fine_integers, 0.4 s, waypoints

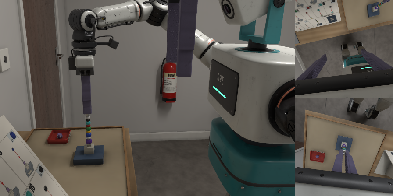R 498 -151 177, 0 0 -100, -15 99 0, 10. L 277 127 370, 0 0 -100, 0 -100 0, 128. Base. Camera 361 628 453, -5 -95 -29, -100 5 2
49828,-15070,17735,2390,-31315,-46,954,27738,12665,37039,31398,-1,-21,12800,0,0,0

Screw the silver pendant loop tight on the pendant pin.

49824,-15062,17735,1934,-31372,70,2276,27751,12632,37043,31401,-3,-15,12800,-18,0,-1
